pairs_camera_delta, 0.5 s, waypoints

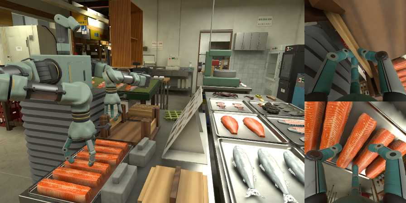R -250 208 680, -1 97 24, -24 23 -94, 70, tips 0 -44 147, 37 21 147, -37 21 147. L -223 97 1047, 1 97 23, 97 5 -23, 4, tips 0 15 146, 6 -5 143, -6 -5 143. Base. Camera 427, 1 -97 -24

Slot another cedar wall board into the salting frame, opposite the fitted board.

R: position x=+0 y=+0 z=+0 grip=+1 thumb thumb_x=+0 thumb_y=+0 thumb_z=+0 index index_x=+0 index_y=+0 index_z=+0 middle middle_x=+0 middle_y=+0 middle_z=+0 | L: position x=-2 y=+16 z=+4 rotation rx=-0.1 ry=+0.0 rz=-0.1 grip=+7 thumb thumb_x=+0 thumb_y=+4 thumb_z=+0 index index_x=+3 index_y=-2 index_z=+0 middle middle_x=-4 middle_y=-2 middle_z=+0 | base forward=+0 left=+0 turn_left=+0.0
